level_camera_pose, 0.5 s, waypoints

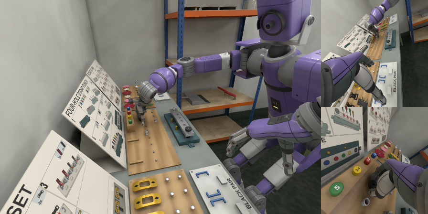R -121 461 789, 0 100 0, -39 0 92, 25, tips 15 24 124, 24 64 126, 6 63 126, -10 40 66. L 227 292 295, 0 100 1, 75 1 -66, 96, tips 15 12 123, 21 -106 124, 4 -106 125, -13 -107 122. Base. Camera 478, -1 45 89, 100 3 0
R470615447500600500461500592025t500500500i500500500m500500500r500500500 L557573324500600501575501434096t500500500i500500500m500500500r500500500 B500500500

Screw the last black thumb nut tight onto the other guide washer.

R470613447500600500461500592007t501516496i499493498m500494497r500500495
